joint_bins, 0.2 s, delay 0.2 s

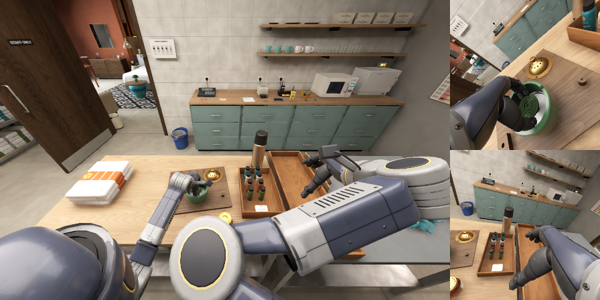R joints -67 93 69 119 -55 -88 -39, 483 -87 1281, 18 37 -91, 98 -6 17, 96, tips 15 -12 123, 21 106 124, 4 106 125, -13 107 122, -28 104 102. L joints 60 23 -55 92 7 -66 19, 534 347 973, 7 3 -100, -94 -34 -7, 50, tips 16 -11 125, 24 -77 125, 6 -75 126, -10 -41 60, -22 -40 54. Torso joints 737. Base. Camera 115 32 1612, 75 28 -61, 35 -94 0

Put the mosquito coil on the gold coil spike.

128 128 128 128 128 128 128 255 128 128 128 128 128 128 128 128 128 128 128 128 128 128 128 128 128 128 128 128 128 128 131 128 128 128 128 128 128 128 128 128 128 128 129 128 128 128 128 128 128 128
